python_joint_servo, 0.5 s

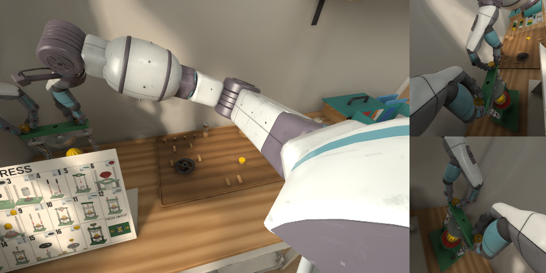R joints 92 44 -52 105 49 -90 49, 798 -193 295, 0 1 -100, 100 -2 0, 19, tips 17 39 152, 34 75 154, 9 81 154. L joints 101 10 -51 58 82 -84 -43, 885 -73 295, 0 1 -100, -13 99 1, 18, tips 24 -36 153, 34 -75 154, 9 -75 153. Torso joints 453. Base. Head -52 42. Camera 181 -66 638, 46 -59 -66, -79 -62 0
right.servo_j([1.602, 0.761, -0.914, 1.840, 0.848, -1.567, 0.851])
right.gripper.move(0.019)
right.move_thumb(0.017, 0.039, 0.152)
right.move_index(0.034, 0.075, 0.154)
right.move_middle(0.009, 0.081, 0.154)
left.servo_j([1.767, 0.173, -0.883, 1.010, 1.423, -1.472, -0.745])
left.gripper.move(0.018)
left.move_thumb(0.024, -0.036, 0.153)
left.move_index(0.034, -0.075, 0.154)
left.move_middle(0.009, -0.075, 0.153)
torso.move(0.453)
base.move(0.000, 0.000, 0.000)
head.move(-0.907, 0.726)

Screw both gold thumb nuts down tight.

right.servo_j([1.619, 0.694, -0.938, 1.831, 0.712, -1.773, 1.135])
right.gripper.move(0.001)
right.move_thumb(0.023, 0.060, 0.145)
right.move_index(0.032, 0.067, 0.151)
right.move_middle(0.008, 0.070, 0.149)
left.servo_j([1.830, 0.081, -0.872, 0.778, 1.519, -1.625, -1.122])
left.gripper.move(0.003)
left.move_thumb(0.023, -0.058, 0.146)
left.move_index(0.032, -0.064, 0.151)
left.move_middle(0.009, -0.068, 0.150)
